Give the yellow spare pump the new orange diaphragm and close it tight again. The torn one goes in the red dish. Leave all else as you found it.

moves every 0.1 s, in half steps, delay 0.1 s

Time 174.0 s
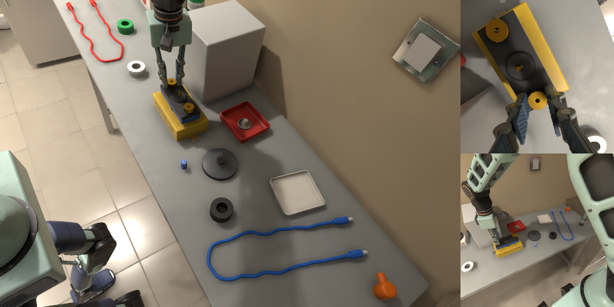C556 R478643406500600500404500474026e443527341

R502500501
hold
R502500501501502498516
hold
hold
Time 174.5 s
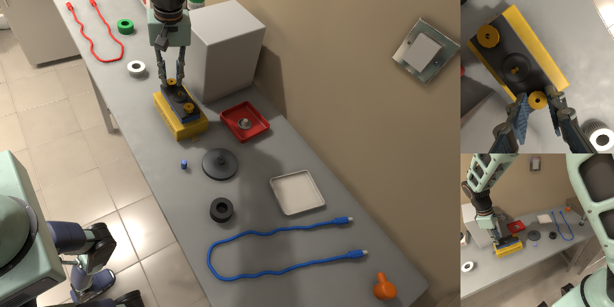C556 R478643407500600500402500480029e443527341

R498500499500502500500
R498498499
R500484500
R500466500500498500500
R500450500500492500500
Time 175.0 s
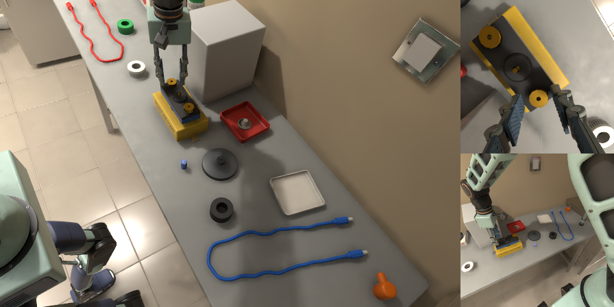C556 R478641407500600500402500481042e442526340

R498442499500482500500
R499422497500472500500
R497408492499464502500
R487406472499456502500
R474424449498452499540
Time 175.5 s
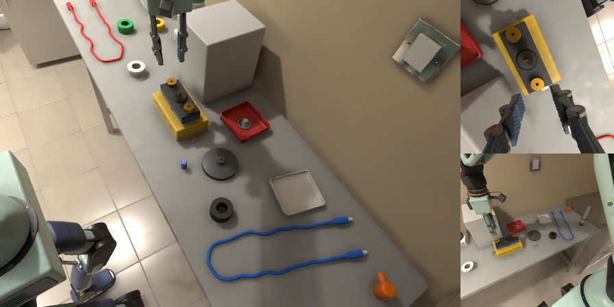C556 R477620405500600501409500458042e440521333

R466450438498456499540
R467476436499464502540
R475492448499474502540
R483498466497486501540
R489502483497494501540
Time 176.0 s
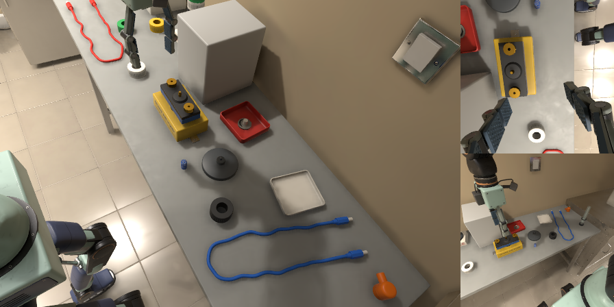C556 R469610390500600501428501430087e433512316

R497502497498498499540
R500500500500500500530
hold
hold
hold
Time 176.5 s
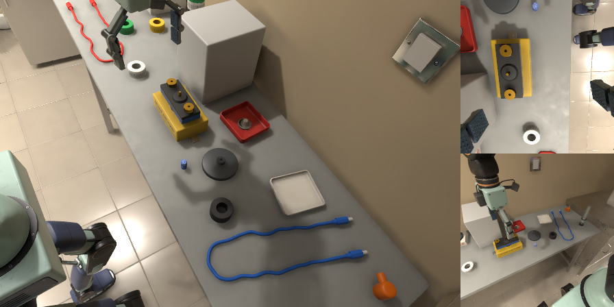C556 R469611389500600501429500429138e432511314

hold
hold
hold
hold
hold
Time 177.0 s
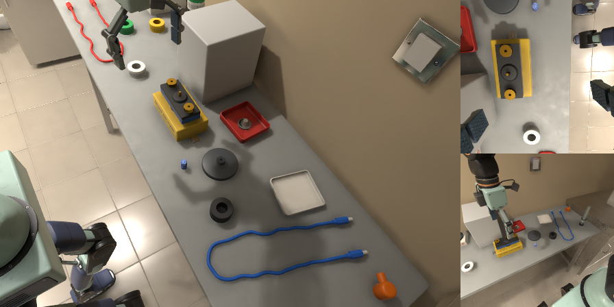C556 R469611389500600500429500429138e432511314

hold
hold
hold
hold
hold
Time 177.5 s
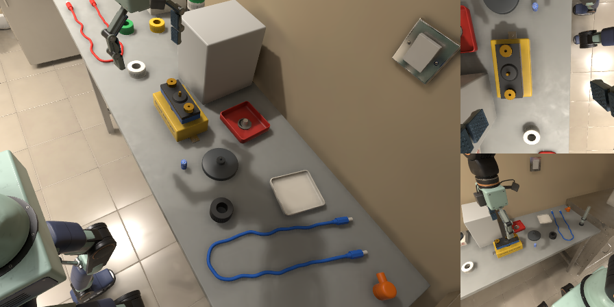C556 R469611389500600500429500429138e432511314

done
